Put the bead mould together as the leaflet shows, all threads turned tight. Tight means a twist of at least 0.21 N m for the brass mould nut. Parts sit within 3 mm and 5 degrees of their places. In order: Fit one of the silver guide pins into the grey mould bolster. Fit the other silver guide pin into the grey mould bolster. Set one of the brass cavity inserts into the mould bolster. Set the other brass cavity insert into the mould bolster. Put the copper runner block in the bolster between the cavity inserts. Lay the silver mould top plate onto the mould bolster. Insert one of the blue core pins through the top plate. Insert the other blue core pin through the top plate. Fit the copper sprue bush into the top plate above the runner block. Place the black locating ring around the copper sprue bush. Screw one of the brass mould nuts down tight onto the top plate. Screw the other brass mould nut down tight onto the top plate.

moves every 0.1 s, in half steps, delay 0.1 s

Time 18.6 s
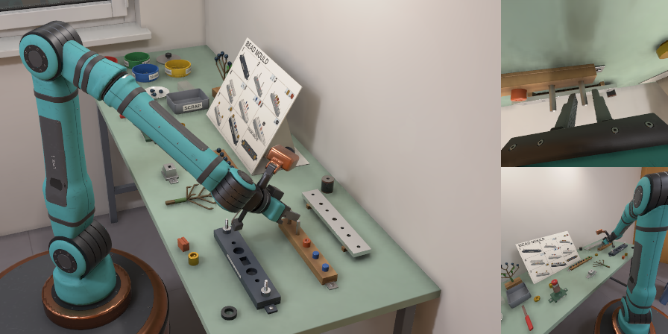C531 R535748604565561546442500581029

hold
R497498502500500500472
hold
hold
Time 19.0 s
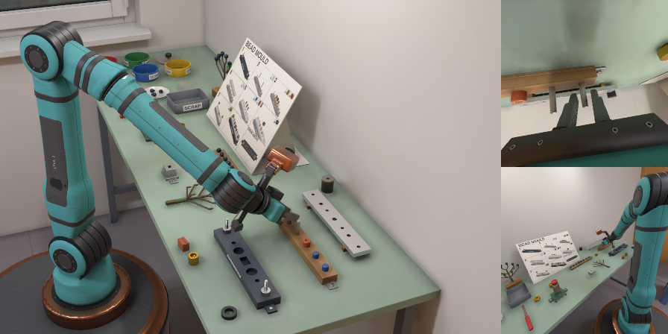C531 R535749605565561546442500581009

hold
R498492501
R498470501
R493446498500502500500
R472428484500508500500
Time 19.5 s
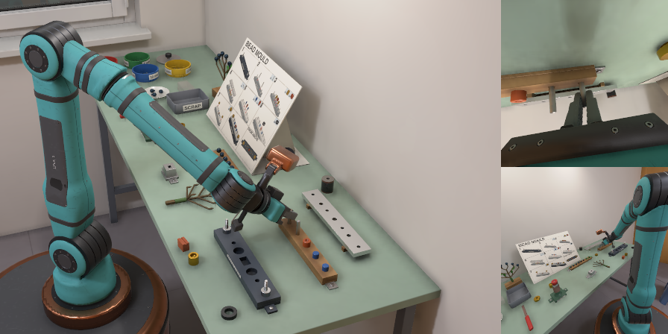C531 R535747605564561546442500581009

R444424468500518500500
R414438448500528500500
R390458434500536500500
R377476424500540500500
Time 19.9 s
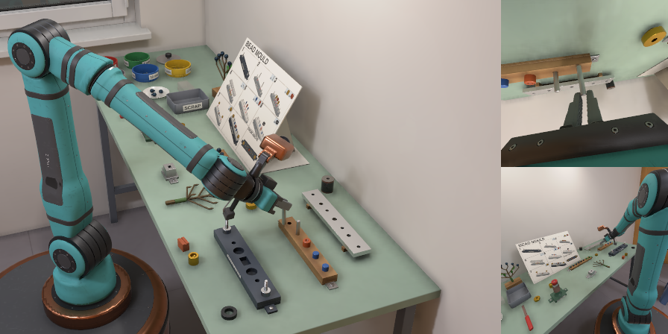C531 R527737599568561540449500586009

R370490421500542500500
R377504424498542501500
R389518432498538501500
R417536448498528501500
